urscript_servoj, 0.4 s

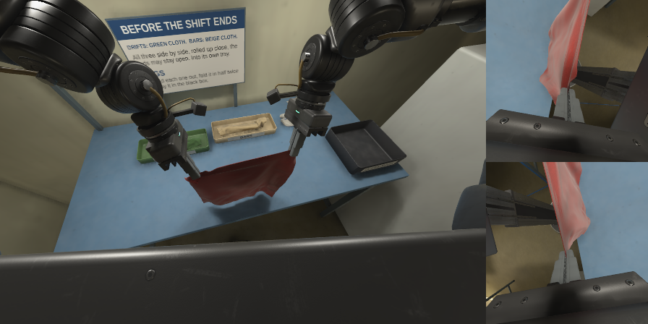R joints 118 29 -104 123 -67 39 88, 371 -152 321, -33 12 -94, 93 19 -31, 2. L joints 126 29 -113 137 -41 26 128, 319 106 319, -25 -29 -92, -93 -18 31, 2. Torso joints 838. Base. Head -3 57. Camera 119 -4 670, 54 -3 -84, -5 -100 0
servoj([2.0532, 0.5105, -1.8145, 2.1405, -1.1696, 0.6802, 1.5352]) # right
rq_move(251) # right
servoj([2.1991, 0.5068, -1.9763, 2.3939, -0.7238, 0.4524, 2.2261]) # left
rq_move(250) # left
set_torso([0.838])
set_base([0.000, 0.000, 0.0000])
set_head([-0.0507, 1.0013])

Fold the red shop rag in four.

servoj([2.0015, 0.5142, -1.8252, 2.1634, -1.1601, 0.6507, 1.5480]) # right
rq_move(254) # right
servoj([2.1343, 0.4958, -1.9879, 2.4138, -0.7139, 0.3983, 2.2294]) # left
rq_move(255) # left
set_base([0.000, 0.000, -0.0001])
